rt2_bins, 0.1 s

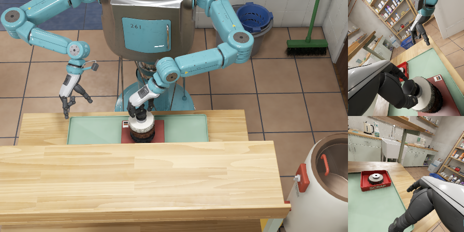R 504 -229 139, 29 31 -91, 72 -69 0, 66, tips 15 -8 124, 15 101 125, 6 43 74. L 540 19 192, 1 1 -100, -48 87 1, 31, tips 15 -15 124, 15 -79 126, 6 -43 74. Base. Camera 1506 192 1572, -57 -3 -82, -7 100 1

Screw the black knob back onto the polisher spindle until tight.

0 128 128 128 128 128 128 80 128 128 128 128 128 128 128 128 128 127 128 128 128 128 164 172 128 128 128 128 128 128 128 128 128 128 128 128
